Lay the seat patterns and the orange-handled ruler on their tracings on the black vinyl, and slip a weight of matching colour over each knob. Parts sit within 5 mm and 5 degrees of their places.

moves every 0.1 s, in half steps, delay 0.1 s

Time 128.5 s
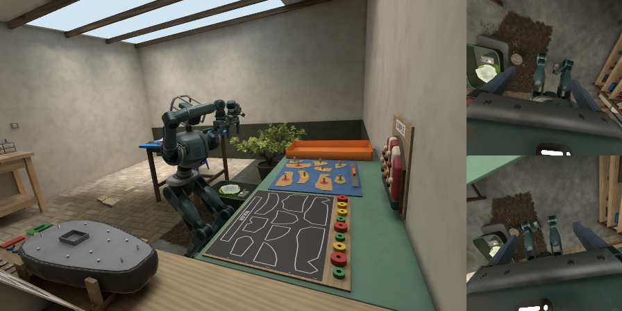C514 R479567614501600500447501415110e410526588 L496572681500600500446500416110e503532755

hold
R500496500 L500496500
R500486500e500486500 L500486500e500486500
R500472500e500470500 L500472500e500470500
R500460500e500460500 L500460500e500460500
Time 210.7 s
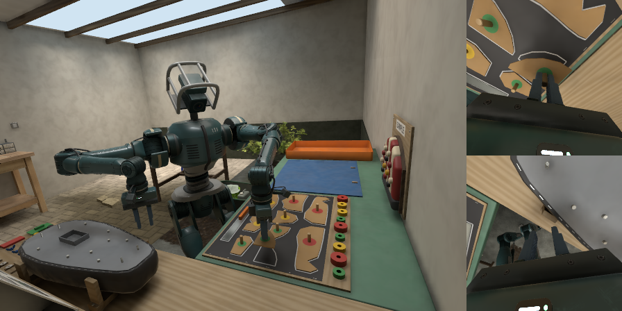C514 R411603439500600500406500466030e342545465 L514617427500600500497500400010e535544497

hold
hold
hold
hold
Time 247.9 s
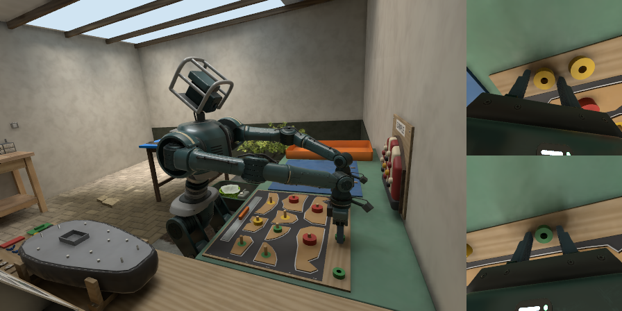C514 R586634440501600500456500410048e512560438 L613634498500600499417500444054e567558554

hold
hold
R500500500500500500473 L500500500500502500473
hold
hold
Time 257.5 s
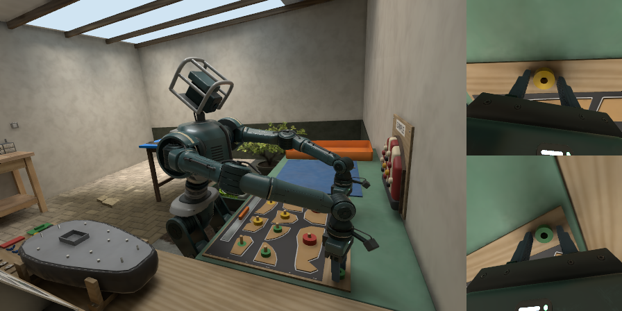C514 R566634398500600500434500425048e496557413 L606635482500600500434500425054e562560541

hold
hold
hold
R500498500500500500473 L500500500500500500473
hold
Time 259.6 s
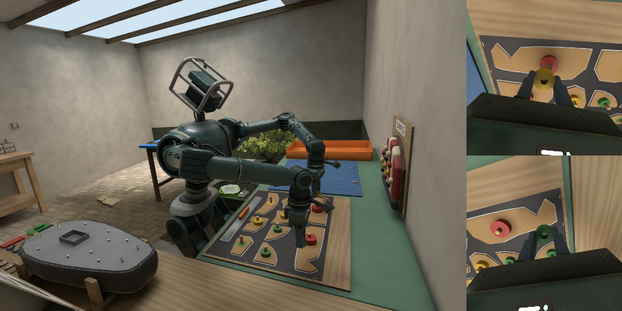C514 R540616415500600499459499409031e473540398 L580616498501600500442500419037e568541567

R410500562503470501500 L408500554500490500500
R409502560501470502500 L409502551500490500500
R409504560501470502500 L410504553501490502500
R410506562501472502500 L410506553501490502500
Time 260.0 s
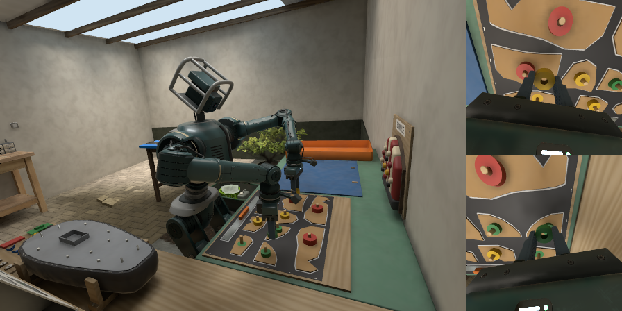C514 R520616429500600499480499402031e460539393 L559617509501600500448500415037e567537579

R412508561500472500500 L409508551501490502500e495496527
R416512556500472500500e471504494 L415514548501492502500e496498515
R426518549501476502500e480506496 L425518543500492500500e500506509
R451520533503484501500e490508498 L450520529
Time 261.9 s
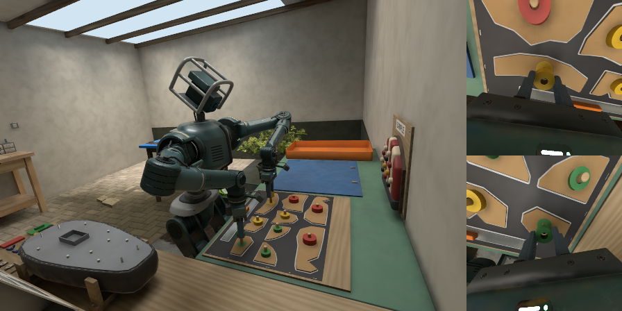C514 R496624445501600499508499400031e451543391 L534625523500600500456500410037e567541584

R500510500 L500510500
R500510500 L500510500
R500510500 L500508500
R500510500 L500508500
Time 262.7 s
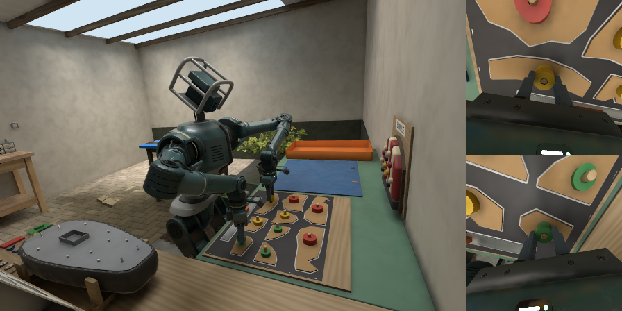C514 R496629445501600499508499400031e452546391 L534630523500600500456500410037e568544583

R500510500e500514500 L500510500
R500510500e497516499 L500510500
R500510500e496512497 L500510500
R500510500e500510500 L500510500
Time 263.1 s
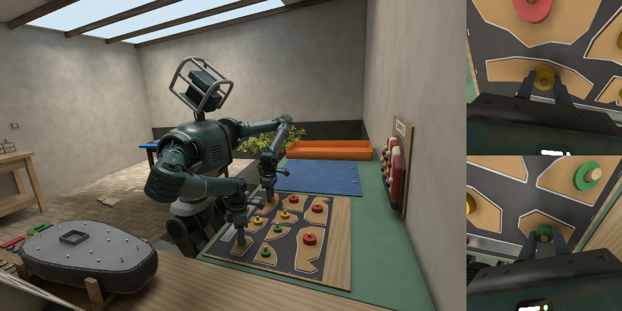C514 R496631445501600499508499400031e452548391 L534632523500600500456500410037e568545583

R500508500 L500506500
hold
hold
hold
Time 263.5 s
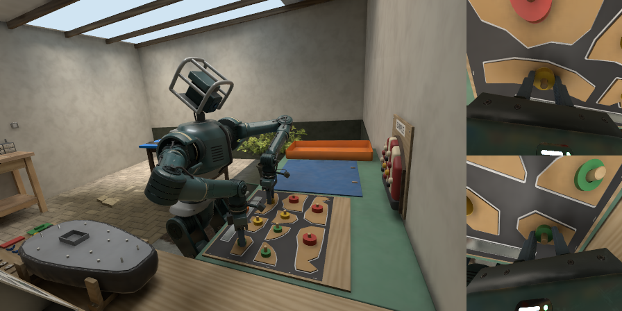C514 R496633445501600499508499400031e452549391 L534633523500600500456500410037e568546583

R500500500500500500517 L500500500499500498518
hold
hold
hold
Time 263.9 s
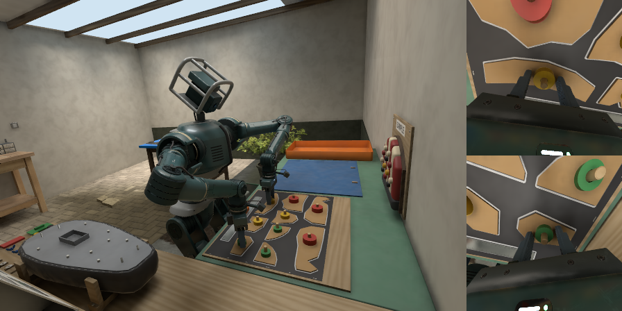C514 R496633445501600499508499400048e452549391 L534633523501600500456500410054e568546583

R500486500 L500488500
R500460500 L500462500
R501440497 L502442504e494460521
R499432494500502500500 L506432508e491452527
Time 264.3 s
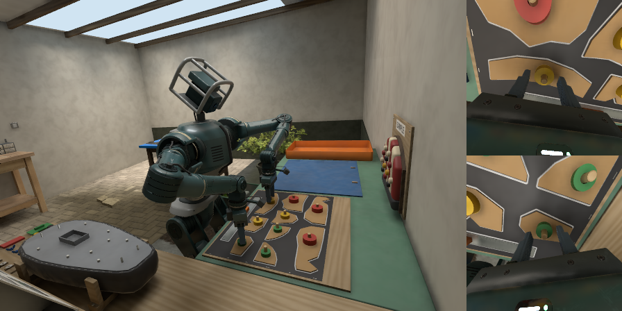C514 R496627445501600499508499400048e451548391 L534628523501600500456500410055e568544584

R503432483500506500500 L520430523e482456555
R506436466501510502500 L541432542e470466584
R505438455499512503500 L554436561501500502500e457478608
R506438448498514501500 L562438568e447490615
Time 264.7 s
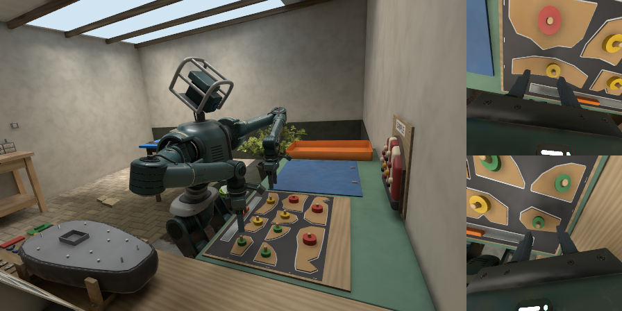C514 R497612440501600500502500400048e443542391 L541613530501600500456500410055e563535596

R509440445500516500500 L566440572e440502605
R508444443501516502500 L567442574e439512594
R507446446499516503500 L565448570e446518575
R508452452498514501500 L560456564e456520555
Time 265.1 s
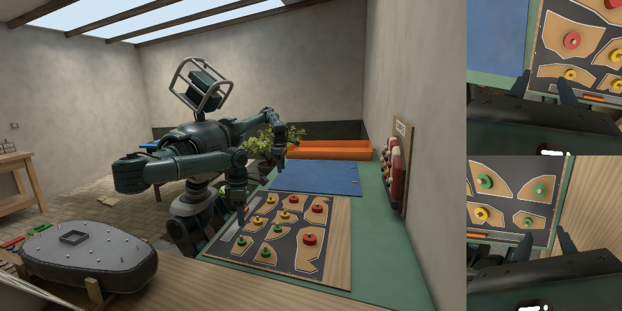C514 R498599428500600500490500400048e433540391 L555599546500600499456499410055e550535619

R506464462500510500500 L547466551e468514535
R502480477500506500500 L530480530e484506517
R501490488 L515492513e495502504
Le499500503
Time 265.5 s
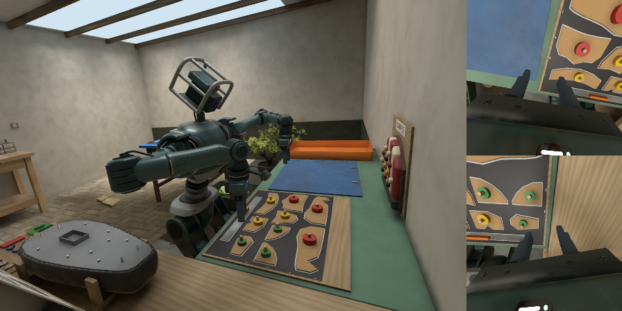C514 R499592421500600500484500401048e429540392 L564593555500600499456500410055e543538628

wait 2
L500500500500500500500
hold
L500500500
hold
R500500500500502500500
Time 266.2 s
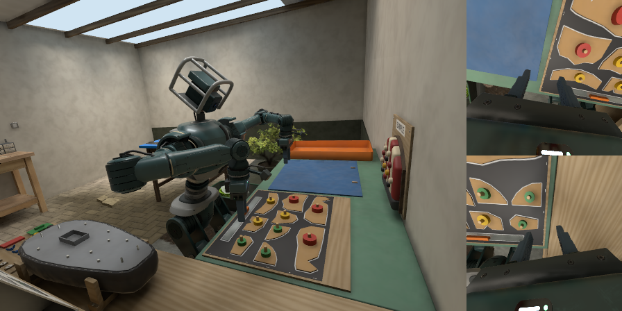C514 R499592420500600500484500401048e430539392 L564593556500600500456500410055e543538628

hold
hold
hold
hold
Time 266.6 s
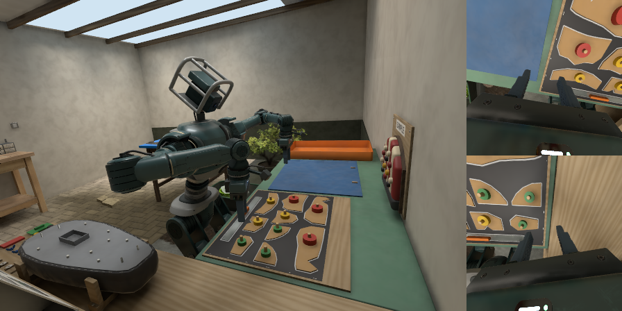C514 R499592420500600500483500401048e430539392 L564593556500600500456500410055e543538628

hold
hold
hold
hold
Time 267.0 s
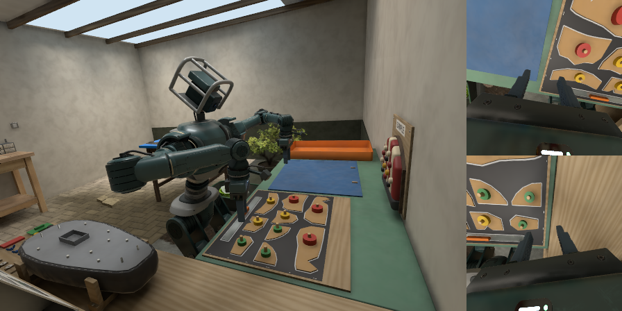C514 R499592420500600500483500401048e430539392 L564593556500600500456500410055e543538628

done
